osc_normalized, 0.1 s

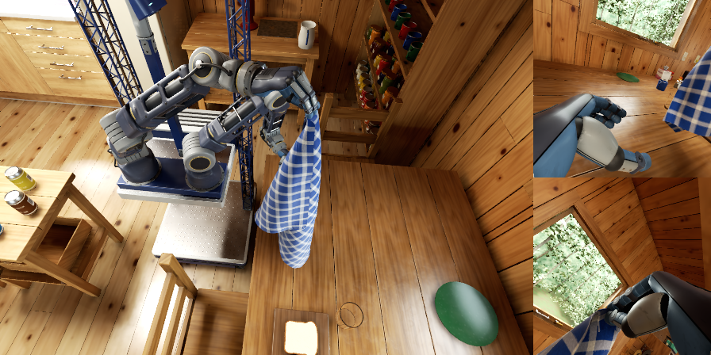R 447 492 781, 30 78 -55, 26 49 83, 0, tips 13 29 104, 18 39 104, 3 37 105, -11 38 102. L 162 485 182, 91 -5 -42, -5 -100 0, 58, tips 13 -4 104, 17 -74 105, 4 -75 105, -10 -75 102. Camera 866 434 1116, -59 -3 -81, -9 100 2

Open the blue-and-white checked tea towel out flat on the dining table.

[0.000, 0.000, 0.000, 0.000, 0.000, 0.000, 1.00, 0.000, 0.000, 0.000, 0.000, 0.000, 0.000, 0.000, 0.000, 0.000, 0.000, 0.000, 0.000, 0.000, 0.000, 0.000, 0.000, 0.000, 0.000, -0.45, 0.000, 0.000, 0.000, 0.000, 0.000, 0.000, 0.000, 0.000, 0.000, 0.000, 0.000, 0.000]
